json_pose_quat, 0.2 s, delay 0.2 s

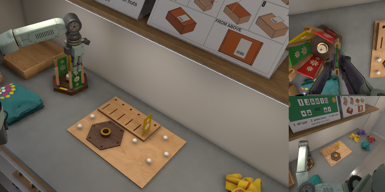R 756 152 140, 0 0 -100, -14 -99 0, 8. Base. Camera -28 -775 1025, 63 41 -66, 61 -79 9
{"arm": {"position": [0.756, 0.152, 0.140], "rotation": [0.000, 0.998, -0.070, 0.000], "gripper": 0.008}, "base": [0.000, 0.000, 0.000]}

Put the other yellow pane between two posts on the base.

{"arm": {"position": [0.755, 0.147, 0.177], "rotation": [0.000, 0.998, -0.070, -0.001], "gripper": 0.020}}
